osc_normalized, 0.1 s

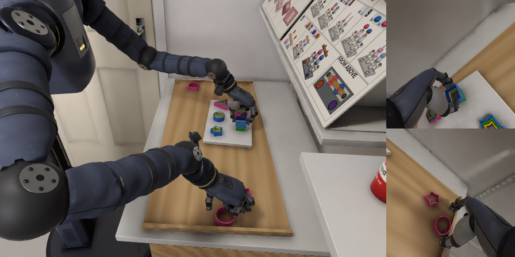R 478 -346 64, 0 0 -100, 99 -14 0, 74, tips 15 2 125, 24 91 125, 6 92 126, -10 40 66, -21 39 60. L 623 25 68, 3 0 -100, -96 28 -3, 37, tips 15 -19 124, 24 -70 126, 6 -70 125, -10 -43 56, -22 -42 51. Base. Camera 336 -756 660, 10 78 -62, 99 -13 0

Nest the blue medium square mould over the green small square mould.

[0.000, 0.000, 0.000, 0.000, 0.000, 0.000, -0.55, 0.000, 0.000, 0.000, 0.000, 0.000, 0.000, 0.000, 0.000, 0.000, 0.000, 0.000, 0.000, 0.000, 0.000, 0.000, 0.002, -0.001, -0.017, 0.000, 0.000, 0.000, 0.55, 0.000, 0.000, 0.000, 0.000, 0.000, 0.000, 0.000, 0.000, 0.000, 0.000, 0.000, 0.000, 0.000, 0.000, 0.000, 0.000, 0.000, 0.000]
